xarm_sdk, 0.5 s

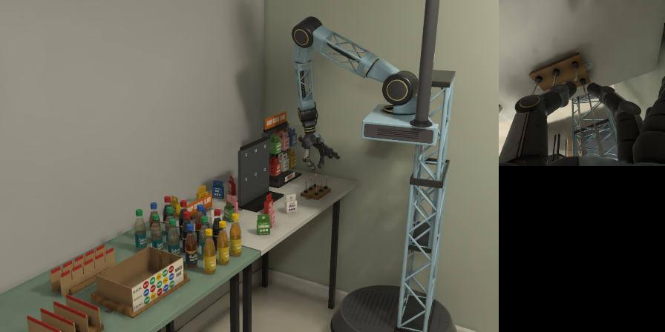R 491 -227 932, -22 3 -97, -56 -82 11, 17, tips 0 -21 176, 30 125 157, 0 19 178, -30 125 157. Base. Camera -307 2625 1901, 36 -88 -31, -92 -38 0
arm.set_servo_cartesian([490.6, -227.0, 931.7, 173.8, 11.3, -35.7])
arm.set_gripper_position(94)
arm.move_thumb(0.0, -21.0, 175.6)
arm.move_index(30.3, 124.5, 157.0)
arm.move_middle(0.0, 19.2, 177.7)
arm.move_ring(-30.3, 124.5, 157.0)
base.move(0.0, 0.0, 0.0)

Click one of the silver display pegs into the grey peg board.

arm.set_servo_cartesian([490.7, -224.6, 921.1, 173.7, 11.3, -35.8])
arm.set_gripper_position(98)
arm.move_thumb(0.0, -21.4, 175.7)
arm.move_index(30.3, 125.0, 157.1)
arm.move_middle(0.0, 19.0, 177.6)
arm.move_ring(-30.3, 125.0, 157.1)
base.move(-0.1, 0.0, 0.0)
